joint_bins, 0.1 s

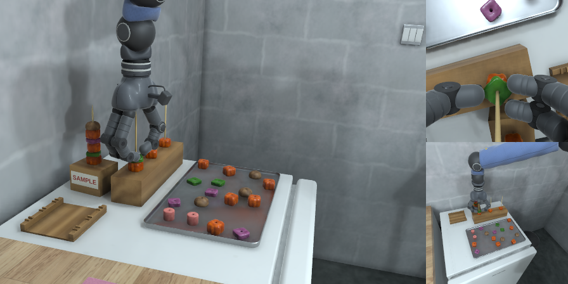R joints 108 23 -122 87 -66 17 90, 865 -141 96, 0 -1 -100, 47 88 -1, 22, tips 0 -25 159, 15 20 160, -15 20 161. Torso joints 713. Base. Camera 625 708 419, 8 -95 -31, -99 -11 6

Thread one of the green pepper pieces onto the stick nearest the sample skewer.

130 128 129 128 126 129 128 52 128 127 128 128 130 128 128 130 128 128 128 128 128
